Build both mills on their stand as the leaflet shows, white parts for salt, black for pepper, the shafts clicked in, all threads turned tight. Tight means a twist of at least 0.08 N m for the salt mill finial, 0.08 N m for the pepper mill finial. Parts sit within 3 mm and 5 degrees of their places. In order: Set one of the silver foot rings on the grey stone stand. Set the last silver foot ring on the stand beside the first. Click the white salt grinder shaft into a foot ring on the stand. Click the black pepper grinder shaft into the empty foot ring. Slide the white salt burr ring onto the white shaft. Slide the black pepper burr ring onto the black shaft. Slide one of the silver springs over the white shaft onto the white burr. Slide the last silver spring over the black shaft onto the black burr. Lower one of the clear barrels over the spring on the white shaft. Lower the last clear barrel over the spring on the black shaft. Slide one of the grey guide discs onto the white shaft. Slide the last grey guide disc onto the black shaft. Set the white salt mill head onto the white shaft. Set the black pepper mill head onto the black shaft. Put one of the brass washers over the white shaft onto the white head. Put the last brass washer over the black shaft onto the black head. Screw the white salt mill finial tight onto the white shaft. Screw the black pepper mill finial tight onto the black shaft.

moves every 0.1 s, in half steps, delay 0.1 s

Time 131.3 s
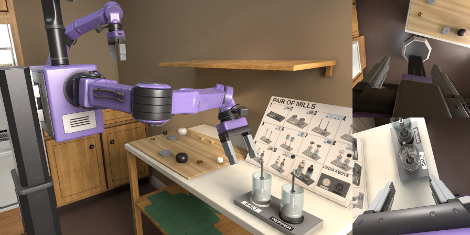C514 R547587448525588459415500448075e486529404 L430507574500600500559500419094e356476604

R440514612498470499500e530518538
R441514608498462499500e528520537
R441516605498458499500e527522538
R444512600498456499500
R445512596500456500500
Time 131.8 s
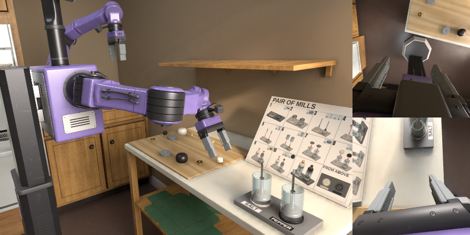C514 R533591474537587466431500427075e493533413 L430507574500600500559500419094e356476604

R446510594500456500500
R443510592500456500500
R439510594498456499500e525520552
R436512594501456498500e522526559
R431512598501458498500e522528569
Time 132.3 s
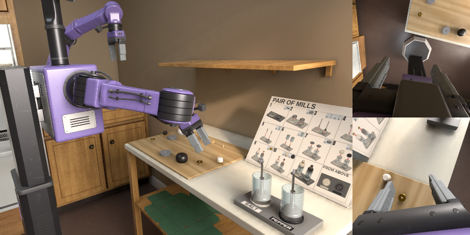C514 R518594498548586481464500407075e499537425 L430507574500600500559500419094e356476604

R426512602501460498500e522524579
R421512601500464500500e520524590
R417512600500468500500e515526596
R415514597502474501500e509524602
R414514594502482501500e503518610
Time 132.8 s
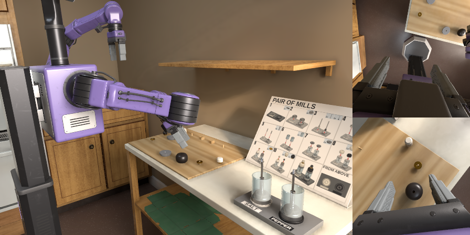C514 R502596519551586494489500401075e503542446 L430507574500600500559500419094e356476604

R418518584500492503500e496516610
R426520573e490514601
R444524551500502503500
R464522531502504501500
R484516513
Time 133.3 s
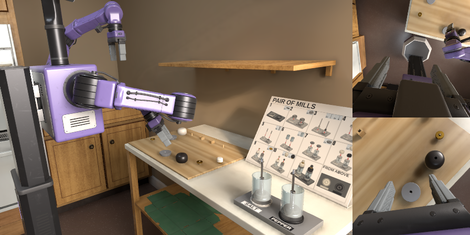C514 R486601535551586496494500400075e501545467 L430507574500600500559500419094e356476604

R493508503
hold
hold
hold
R502512501
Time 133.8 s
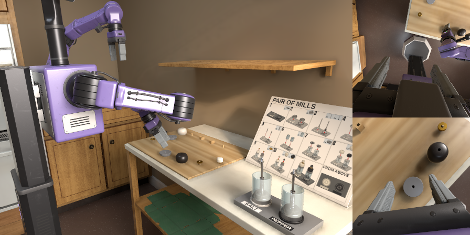C514 R484602536550586496493500400075e501546467 L430507574500600500559500419094e356476604

R502526501
R501540498e492526497
R501546498e491530496
R501542498e492528494
R500532500e492522497
